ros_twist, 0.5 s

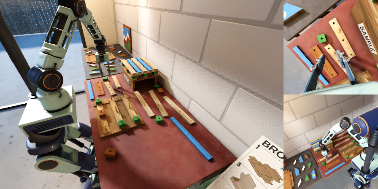R 340 388 96, 0 0 -100, 95 -32 0, 48. Base. Camera 221 -680 630, 31 75 -59, 92 -39 -1

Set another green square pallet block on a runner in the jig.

twist: {linear: {x: 0.000, y: 0.000, z: 0.000}, angular: {x: 0.00, y: 0.00, z: 0.00}}
gripper: {position: 0.048}
cmd_vel: {linear: {x: -0.002, y: 0.111}, angular: {z: 0.000}}
